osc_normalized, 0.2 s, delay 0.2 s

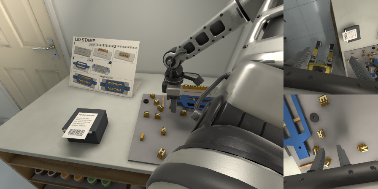R 216 -485 928, -13 -5 -99, -35 94 -1, 33. L 401 -42 1276, 0 0 -100, 0 -100 0, 110. Base. Head -55 35. Camera 91 -72 1278, 47 -67 -58, -82 -58 0

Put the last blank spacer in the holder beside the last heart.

[0.067, 0.322, -0.015, 0.002, 0.010, -0.034, 0.39, 0.000, 0.000, 0.000, 0.000, 0.000, 0.000, -1.00, 0.000, 0.000, 0.000, 0.000, 0.000]
